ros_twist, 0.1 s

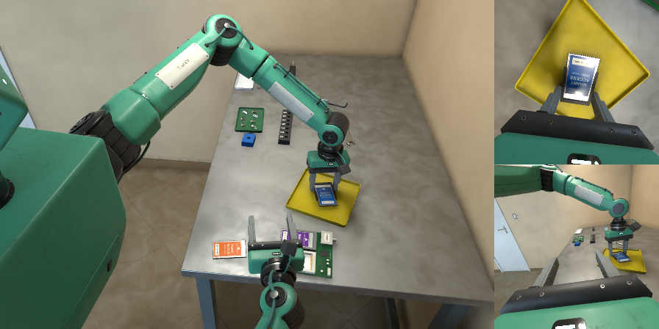R 408 291 163, -27 96 -2, 96 27 0, 74. L 522 579 21, -1 -1 -100, -96 -28 1, 59. Camera 484 -271 828, -17 73 -66, 98 22 -1

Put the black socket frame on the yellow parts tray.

right_twist: {linear: {x: 0.000, y: 0.000, z: 0.000}, angular: {x: 0.00, y: 0.00, z: 0.00}}
right_gripper: {position: 0.074}
left_twist: {linear: {x: -0.004, y: -0.003, z: -0.017}, angular: {x: 0.00, y: 0.00, z: 0.00}}
left_gripper: {position: 0.049}
